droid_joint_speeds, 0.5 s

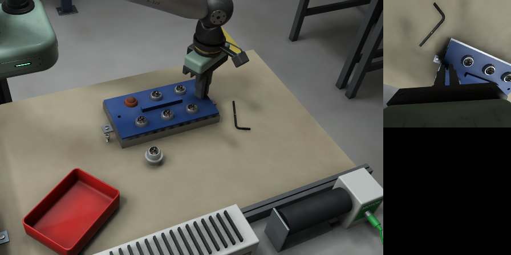R joints -20 59 54 73 -47 71 -132, 459 475 47, 0 0 -100, 46 -89 0, 9. Torso joints 482. Camera 1154 51 751, -60 36 -71, 42 90 9

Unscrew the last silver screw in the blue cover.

[-0.02, -0.03, -0.05, 0.00, 0.06, -0.03, 0.24, 0.83, 0.000]
